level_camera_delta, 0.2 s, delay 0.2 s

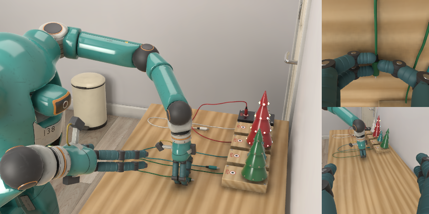R -95 522 814, 58 35 73, 81 -17 -57, 126, tips 0 -75 146, 12 74 147, -12 74 147. L 83 844 1166, 10 99 -3, 36 0 93, 3, tips 0 12 129, 12 -7 130, -12 -9 131. Base. Camera 846, 0 45 89, 100 -1 0

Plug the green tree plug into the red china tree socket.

R500500500 L497442503496487496497t500480485i500516490m500519488 B500500500
